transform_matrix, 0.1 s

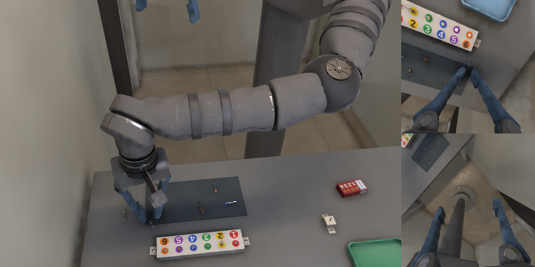R 416 0 313, 0 0 -100, 45 -89 0, 124. L 648 247 26, 0 0 -100, 94 -33 0, 14. Camera 806 644 639, -44 -58 -69, -80 60 0
right matrix: 0.893 0.450 0.000 0.416 0.450 -0.893 0.000 0.000 0.000 0.000 -1.000 0.313; gripper: 0.124
left matrix: 0.335 0.942 0.000 0.648 0.942 -0.335 0.000 0.247 0.000 0.000 -1.000 0.026; gripper: 0.014

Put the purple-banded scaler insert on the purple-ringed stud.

left matrix: 0.335 0.942 0.001 0.647 0.942 -0.335 0.000 0.245 0.000 0.001 -1.000 0.025
